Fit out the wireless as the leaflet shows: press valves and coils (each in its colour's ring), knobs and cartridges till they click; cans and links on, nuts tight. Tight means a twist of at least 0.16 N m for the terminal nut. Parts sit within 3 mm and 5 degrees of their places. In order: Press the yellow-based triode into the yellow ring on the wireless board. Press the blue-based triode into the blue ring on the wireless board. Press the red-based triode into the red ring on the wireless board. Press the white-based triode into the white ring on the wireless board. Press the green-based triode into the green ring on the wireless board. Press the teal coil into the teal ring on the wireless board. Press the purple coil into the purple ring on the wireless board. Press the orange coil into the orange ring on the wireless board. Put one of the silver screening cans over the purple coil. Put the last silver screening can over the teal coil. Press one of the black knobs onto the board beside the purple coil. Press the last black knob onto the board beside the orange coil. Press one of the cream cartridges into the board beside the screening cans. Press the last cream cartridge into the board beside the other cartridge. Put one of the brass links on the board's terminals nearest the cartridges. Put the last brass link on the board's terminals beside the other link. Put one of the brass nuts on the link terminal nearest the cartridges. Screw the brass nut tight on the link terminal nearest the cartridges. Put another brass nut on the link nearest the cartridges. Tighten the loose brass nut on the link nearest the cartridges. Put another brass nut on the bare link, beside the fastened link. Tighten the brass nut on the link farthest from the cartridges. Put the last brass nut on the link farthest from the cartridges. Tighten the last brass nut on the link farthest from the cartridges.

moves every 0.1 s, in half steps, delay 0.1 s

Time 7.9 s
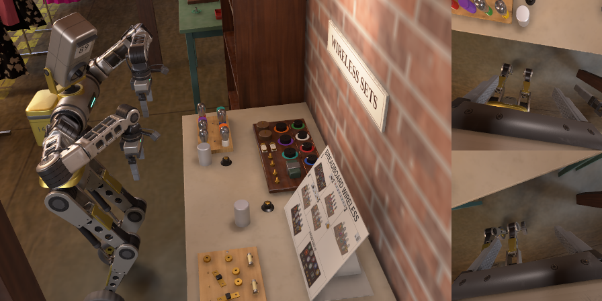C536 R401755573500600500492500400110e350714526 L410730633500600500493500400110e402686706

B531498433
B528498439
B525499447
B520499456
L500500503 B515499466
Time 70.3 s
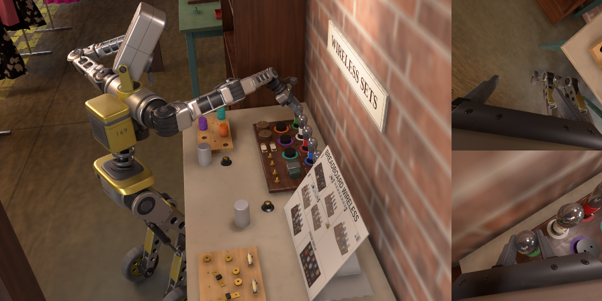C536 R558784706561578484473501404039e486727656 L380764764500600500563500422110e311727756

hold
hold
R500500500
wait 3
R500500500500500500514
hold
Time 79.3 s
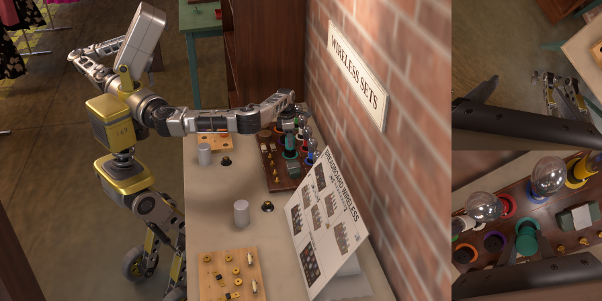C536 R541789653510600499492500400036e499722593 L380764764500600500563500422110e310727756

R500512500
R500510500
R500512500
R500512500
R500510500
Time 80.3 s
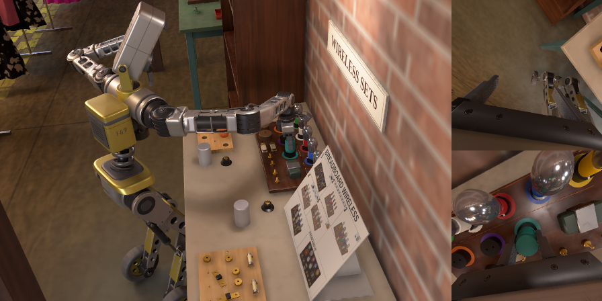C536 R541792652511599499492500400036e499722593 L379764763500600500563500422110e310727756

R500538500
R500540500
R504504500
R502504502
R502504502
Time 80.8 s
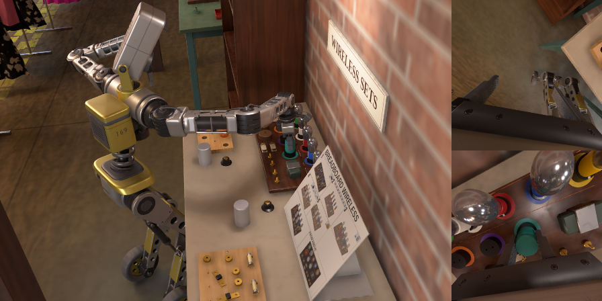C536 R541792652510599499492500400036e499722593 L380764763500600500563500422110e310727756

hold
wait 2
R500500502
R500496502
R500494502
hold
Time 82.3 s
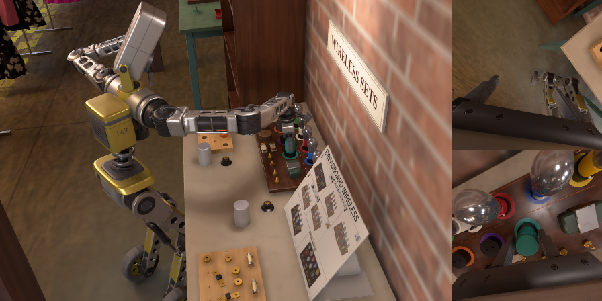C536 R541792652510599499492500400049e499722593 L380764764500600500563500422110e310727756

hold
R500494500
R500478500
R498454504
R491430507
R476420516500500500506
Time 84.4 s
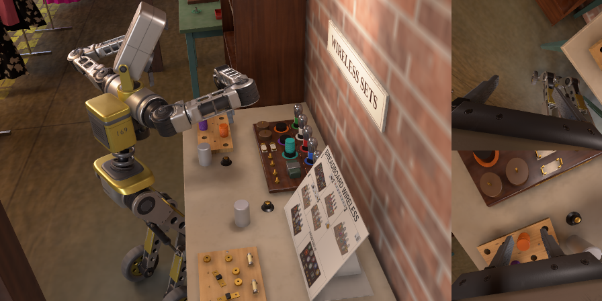C536 R477779695510599499492500400055e496711631 L380764764500600500563500422110e310727756

R415514557
R416514555
R420512554
R429512547e459502566
R442510536
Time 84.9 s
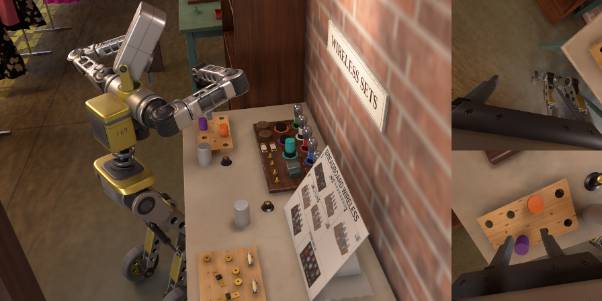C536 R454783710510599499492500400055e486713653 L380764764500600500563500422110e311727756

R461506524 L500500500
R478502516
hold
hold
hold
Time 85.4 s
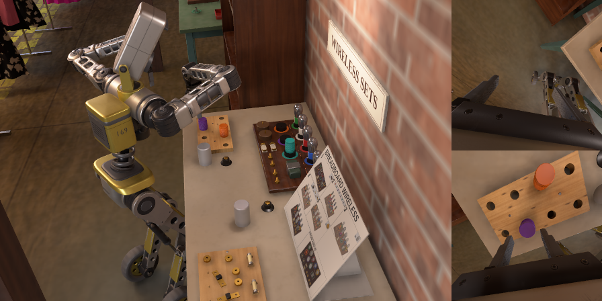C536 R446784715510599499492500400055e482714658 L380764764500600500563500422110e311727756

hold
hold
R502514498
R504532496500500498500
R504550496
R504558498
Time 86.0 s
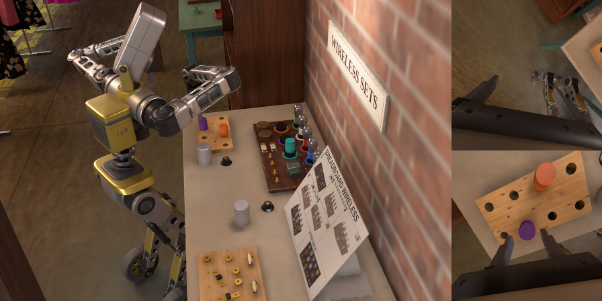C536 R447791714511599499492500400055e483717659 L380764764500600500563500422110e310727756

R504546500
R504528500
R502514500
hold
hold
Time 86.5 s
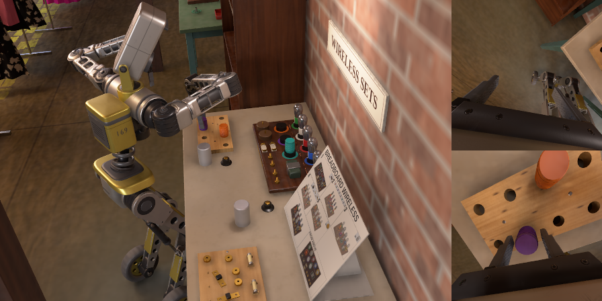C536 R448798714511599499492500400055e483721659 L380764764500600500563500422110e310727756

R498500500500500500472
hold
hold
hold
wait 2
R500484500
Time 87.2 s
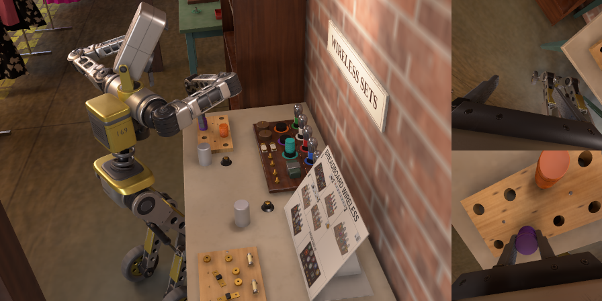C536 R448798714511599499492500400036e483721659 L380764764500600500563500422110e310727756

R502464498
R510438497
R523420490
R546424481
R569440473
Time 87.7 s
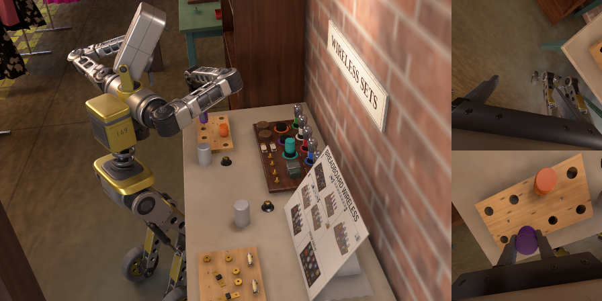C536 R453782712511599500492501400037e486712653 L380764764500600500563500422110e310727756

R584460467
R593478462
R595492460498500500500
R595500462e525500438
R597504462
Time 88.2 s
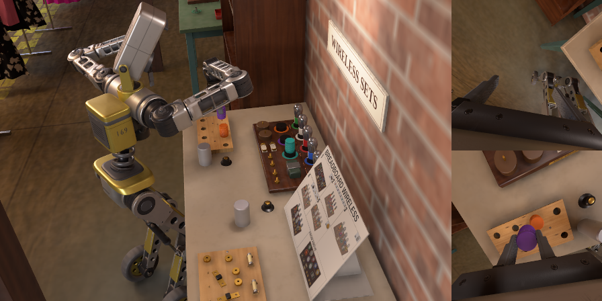C536 R478776702511599499492500400036e495711634 L380764764500600500563500422110e310727756

R597504462
R597504460
R595504460
R595504462
R595504462
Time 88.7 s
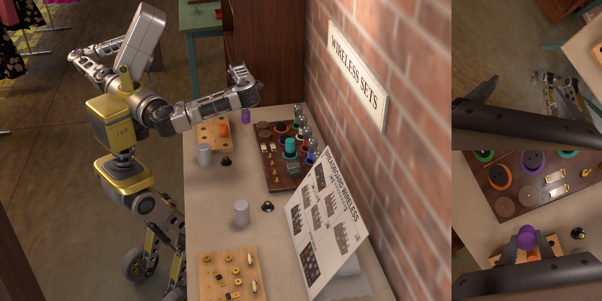C536 R505777691510599499492500400036e499714620 L380764764500600500563500422110e310727756

R597502462500500500500
R597502462
R595504462e502506482
R590508463e501506490
R574522470e502512498
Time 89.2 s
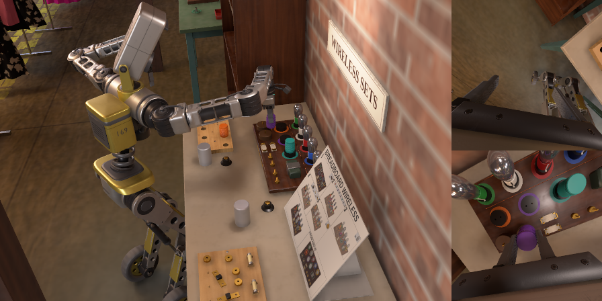C536 R529778681510599499492500400036e500717614 L380764764500600500563500422110e310727756

R553540477
R527538491
R508528499
R500514500
hold
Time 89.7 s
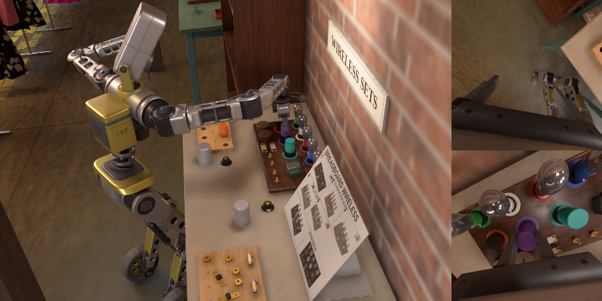C536 R539786677511599499492500400036e501721614 L380764764500600500563500422110e310727756

hold
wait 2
R500500500500500500500
R500504500500500498500
R500508500
R500510500
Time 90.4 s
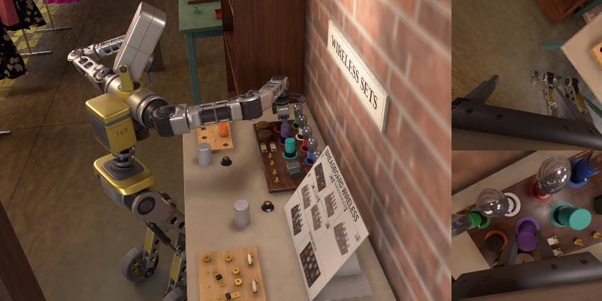C536 R539787677512599499492500400036e501721614 L380764764500600500563500422110e310727756

R500510500
R500512500
R500512500
R500512500
R500518500500500500500
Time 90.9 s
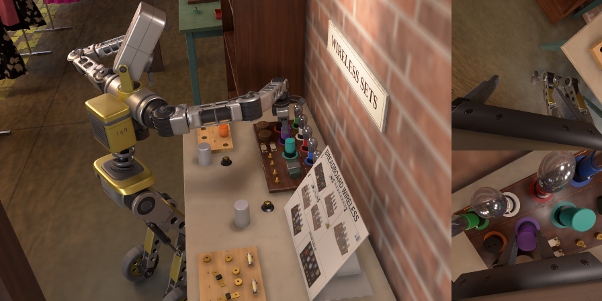C536 R539789677512599499492500400036e501722614 L380764763500600500563500422110e310727756

R500522500
R500526500
R500532500
R500536500
R500542500
R502502500
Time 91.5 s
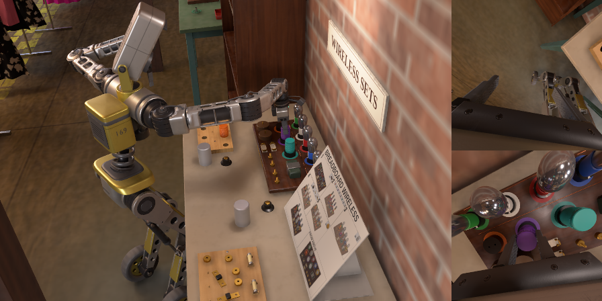C536 R539789677513599500491501400036e501722614 L379764763500600500563500422110e310727756

hold
R502502502500500500500
hold
hold
hold
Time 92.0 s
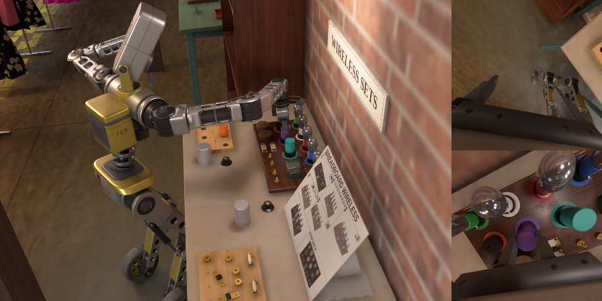C536 R539789677512599499491500400036e501722614 L380764764500600500563500422110e310727756

R500498500
R500494500
hold
hold
R500498500
hold
hold
hold
R500500500
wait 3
R500500500500500500513
hold
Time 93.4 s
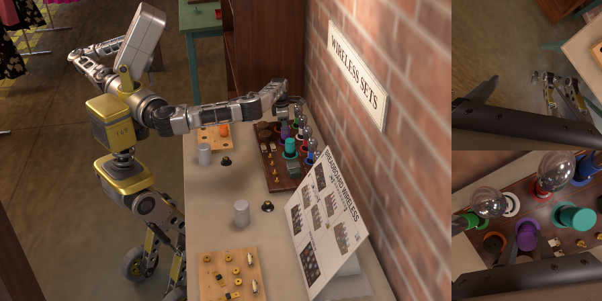C536 R539789677512599499491501400036e501722614 L380764764500600500563500422110e310727756

hold
hold
hold
R500488500
R500470500500500500506
R492448503
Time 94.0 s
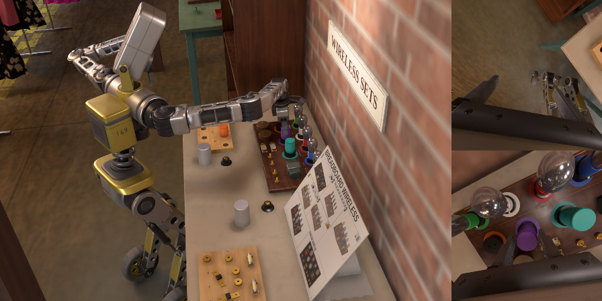C536 R539786677512599499491501400055e501721613 L380764764500600500563500422110e310727756

R477430508
R450440515
R423472524
R408498528500500502500
R402512530
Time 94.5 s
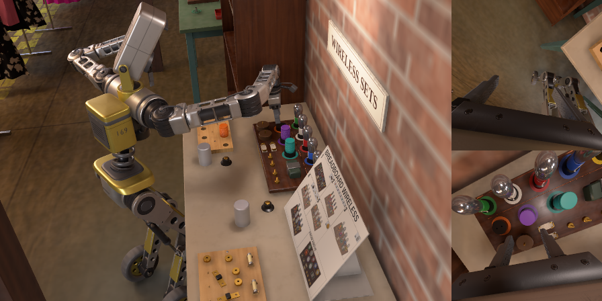C536 R526775681512599500491501400055e500715612 L380764764500600500563500422110e310727756

R402516530
R402518530e497492526
R402518530500500502500
R405518528
R405518528
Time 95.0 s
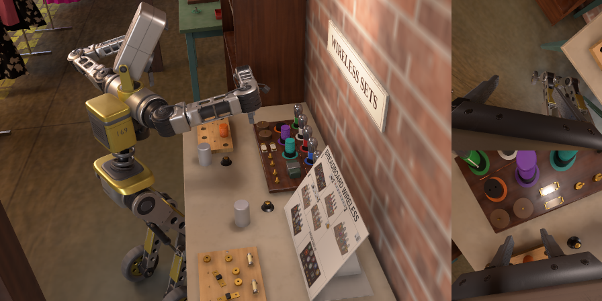C536 R496780690512599499491500400055e499714620 L380764764500600500563500422110e311727756

R404516530500500502500
R410516529
R421514524
R442510518
R463506512
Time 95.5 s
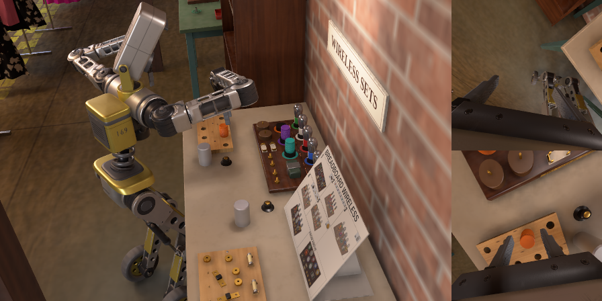C536 R473784697511599499491500400055e496715633 L380764764500600500563500422110e311727756

R479504506
hold
hold
hold
hold
R502516500500498502500
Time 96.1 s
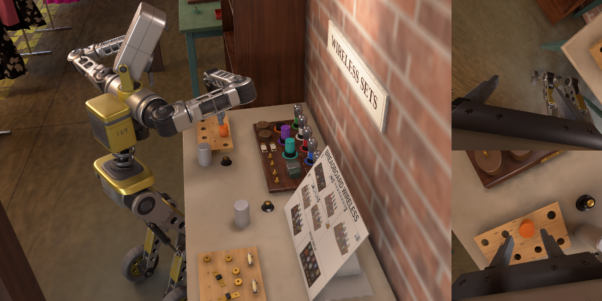C536 R471784698511599499491500400055e496715635 L380764764500600500563500422110e310727756

R502532498e500508504
R504548498e502520504
R506556501e501526506
R506548499e502526504
R504530498e499518506
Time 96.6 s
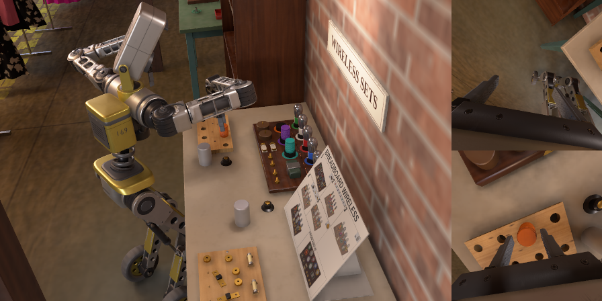C536 R472796698510600499492500400055e496720636 L380764764500600500563500422110e310727756

R500514500500500500500
hold
hold
R500500500500500500472
hold
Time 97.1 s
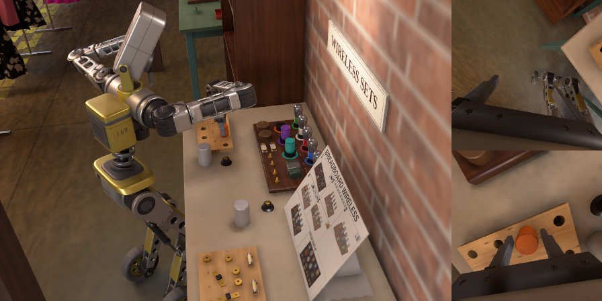C536 R472798698510600499492500400055e496721636 L380764764500600500563500422110e310727756

hold
hold
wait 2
R500486500
R504468500
R522450500
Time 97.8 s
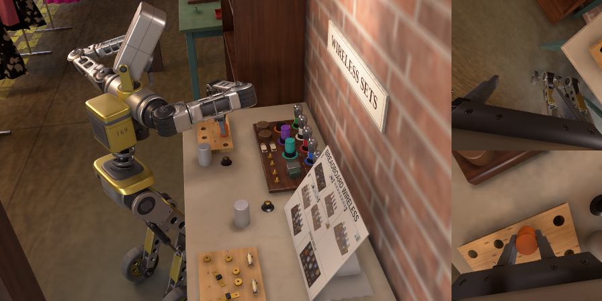C536 R472795698510600499492500400036e496720636 L380764764500600500563500422110e310727756

R542442502
R568454505
R588474505
R598484506
R598486508
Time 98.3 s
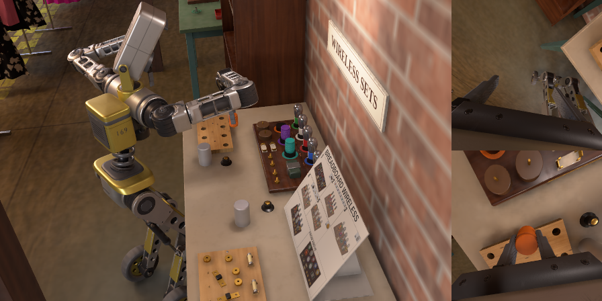C536 R489785699509600499492500400036e498717629 L380764764500600500563500422110e310727756

R598486506
R598488506500500500500
R598488506
R596488506
R596488508
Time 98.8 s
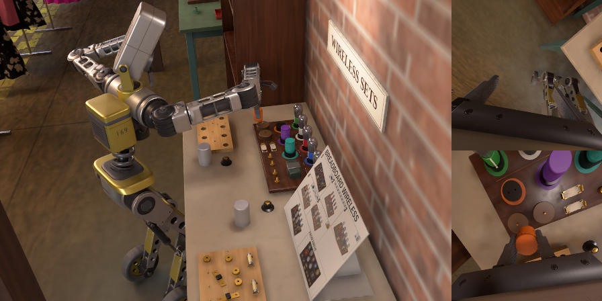C536 R516781701509600499492499400036e498719632 L380764764500600500563500422110e310727756

R594492508
R574512506
R552532505
R528534503
R508524503
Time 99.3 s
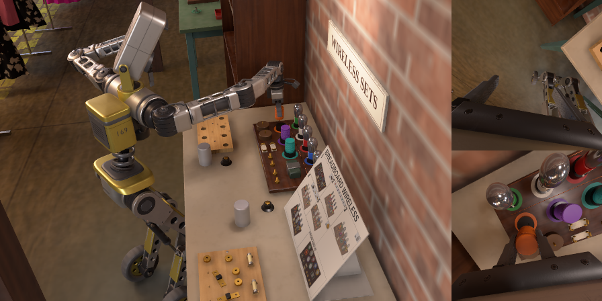C536 R537785702509600499492500400036e495724641 L380764764500600500563500422110e310727756

R500512500
hold
hold
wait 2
R500502502
R500504502
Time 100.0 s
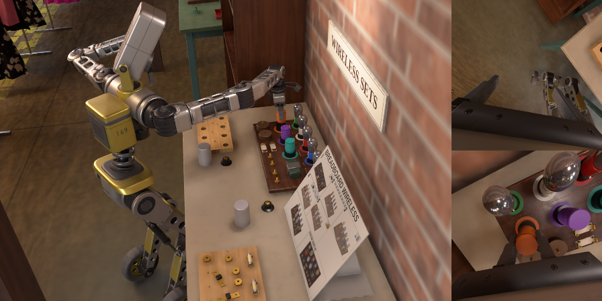C536 R537787702509600499492500400036e494725641 L380764764500600500563500422110e310727756

R498508502
R500510500
R500510500
R500510500
R500512500
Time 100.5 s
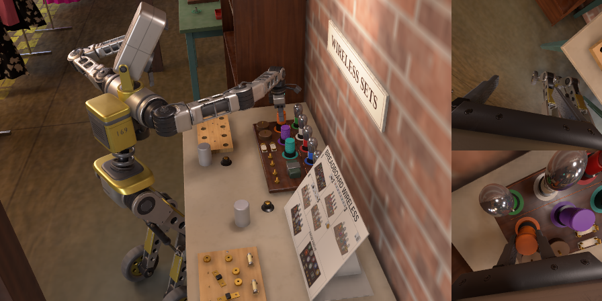C536 R537789702509600499492500400036e494726641 L380764764500600500563500422110e310727756

R500512500
R500512500
R500510500
R500510500
R500512500
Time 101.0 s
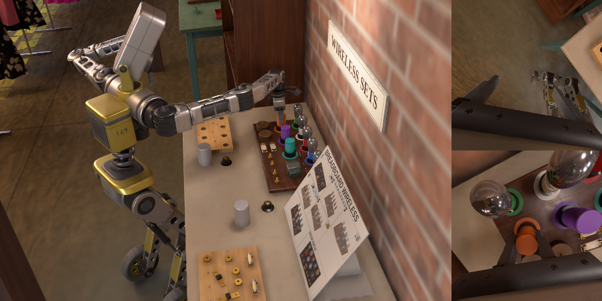C536 R537792702510600499492500400036e494728642 L380764764500600500563500422110e310727756

R500516500
R500520500500502500500
R500526500
R500530500
R500534500
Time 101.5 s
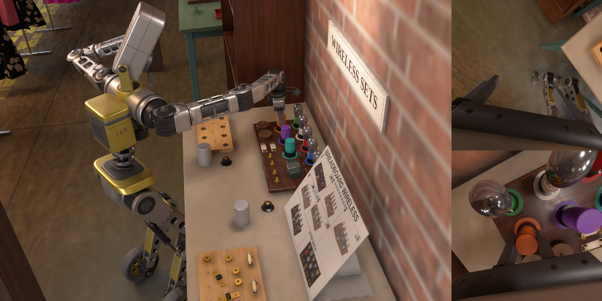C536 R536792702510599499491500400036e494728642 L379764763500600500563500422110e310727756

R500540500
R500544500
R500548500
R504506502
R502506500 L506502503
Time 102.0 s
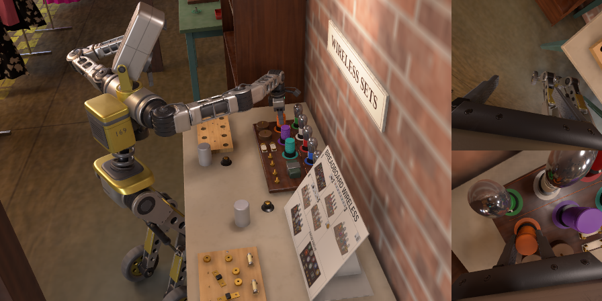C536 R536792702510599499491500400036e494728642 L379764763500600500563500422110e310727756

hold
hold
hold
hold
R500500502
R500496500
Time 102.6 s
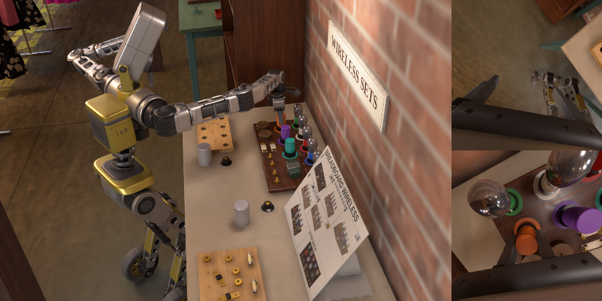C536 R536792702510599499491500400036e494728641 L380764764500600500563500422110e310727756

hold
hold
R500500500500500500500
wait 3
R500500500500500500513
hold
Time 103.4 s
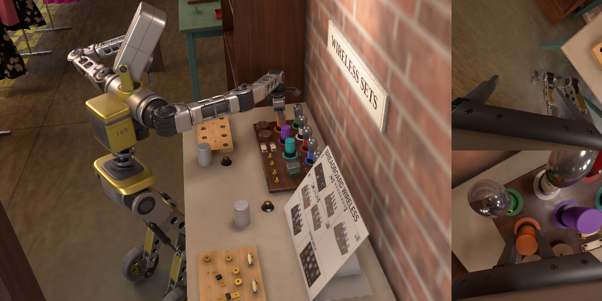C536 R536792702510599499491500400049e495728641 L380764764500600500563500422110e310727756

hold
hold
R500498500
R500486500
R500468500
R494442497
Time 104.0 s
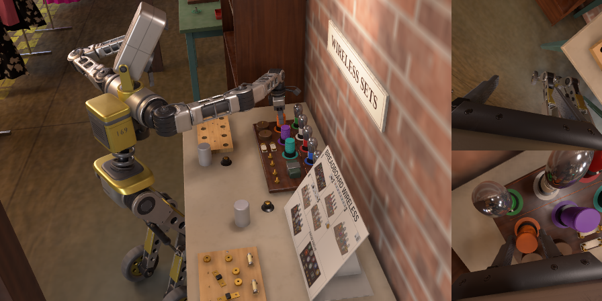C536 R536789702510599499491500400049e495726641 L380764764500600500563500422110e310727756

R485422492498500500525
R462424482498514498500
R439440467498534498500
R422468458498550496500
R413494452497560494500
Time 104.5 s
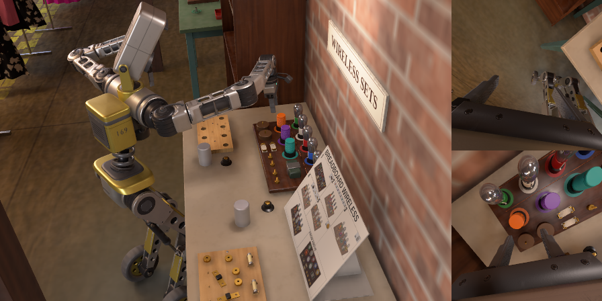C536 R524772696512599496469500405074e498715628 L380764764500600500563500422110e310727756

R409512450495564493500
R407516450495566493500
R407516450494568495500e500486478
R407516450494566495500
R405516450492566497500
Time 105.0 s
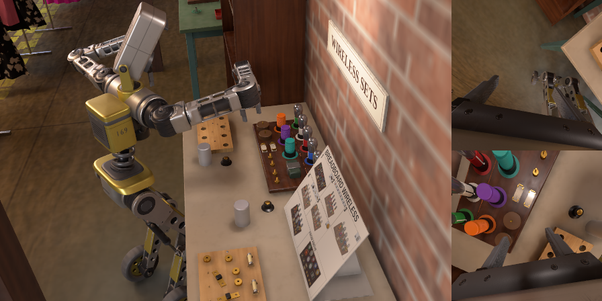C536 R496776681512598482416500445074e499711620 L380764764500600500563500422110e310727756

R405516450490566497500
R405516452490566499500
R403516451492566499500
R401516451492568501500e500500496
R403516451490566503500e500498498
